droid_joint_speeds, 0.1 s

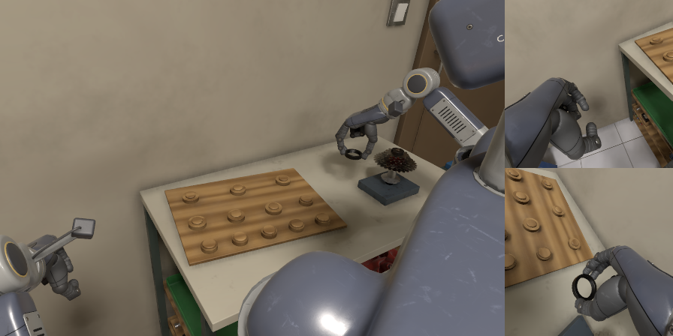R joints 85 75 -59 97 85 -85 -13, 445 -412 951, 1 0 -100, 95 32 1, 40, tips 15 20 124, 24 74 125, 6 74 125, -10 43 56, -22 42 51. L joints 66 52 -46 100 67 -86 5, 502 302 912, 6 -33 -94, -98 15 -11, 11, tips 17 -28 107, 18 -65 108, 6 -44 74, -10 -40 66, -21 -39 60. Torso joints 462. Base. Camera -21 383 1405, 63 -58 -51, -66 -75 4

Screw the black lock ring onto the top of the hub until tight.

[0.10, 0.25, 0.32, -0.81, 0.64, -0.50, -1.26, 0.74, 0.000, 0.000, 0.000, 0.000, 0.000, 0.000, 0.000, 0.000, 0.000, 0.000, 0.000, 0.000, 0.000, 0.000, 0.000, -0.02, 0.05, 0.02, 0.00, 0.03, -0.02, 0.03, 0.88, 0.000, 0.000, 0.000, 0.000, 0.000, 0.000, 0.000, 0.000, 0.000, 0.000, 0.000, 0.000, 0.000, 0.000, 0.000, -0.018, 0.000, 0.000, 0.00]
